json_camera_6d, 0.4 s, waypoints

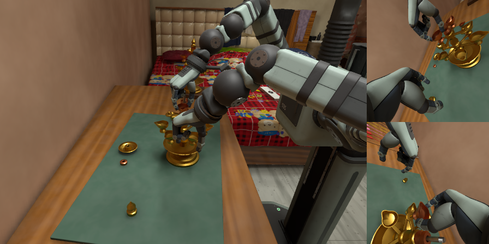R -3 -50 693, 0 86 50, -90 22 -38, 17, tips 13 18 105, 13 58 106, 6 38 52, -8 36 47. L 12 54 576, -3 87 50, 83 30 -47, 31, tips 12 -9 104, 12 -69 105, 5 -36 62, -8 -34 55. Base. Camera 547, 2 -87 -50
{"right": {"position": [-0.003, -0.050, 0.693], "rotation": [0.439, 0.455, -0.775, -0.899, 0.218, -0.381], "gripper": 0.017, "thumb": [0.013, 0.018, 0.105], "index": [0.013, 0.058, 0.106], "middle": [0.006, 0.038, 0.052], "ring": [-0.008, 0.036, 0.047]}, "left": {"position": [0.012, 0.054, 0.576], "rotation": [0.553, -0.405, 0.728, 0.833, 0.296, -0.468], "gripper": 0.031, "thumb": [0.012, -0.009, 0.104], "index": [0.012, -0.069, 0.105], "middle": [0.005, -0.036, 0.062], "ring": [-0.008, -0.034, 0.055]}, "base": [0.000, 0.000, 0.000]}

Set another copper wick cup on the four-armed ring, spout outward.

{"right": {"position": [-0.005, -0.030, 0.703], "rotation": [0.416, 0.453, -0.788, -0.909, 0.204, -0.363], "gripper": 0.002, "thumb": [0.013, 0.028, 0.103], "index": [0.014, 0.048, 0.103], "middle": [0.006, 0.038, 0.052], "ring": [-0.008, 0.036, 0.047]}, "left": {"position": [0.012, 0.054, 0.576], "rotation": [0.553, -0.406, 0.728, 0.833, 0.296, -0.468], "gripper": 0.032, "thumb": [0.012, -0.009, 0.104], "index": [0.012, -0.068, 0.105], "middle": [0.005, -0.037, 0.062], "ring": [-0.008, -0.034, 0.055]}, "base": [0.000, 0.000, 0.000]}
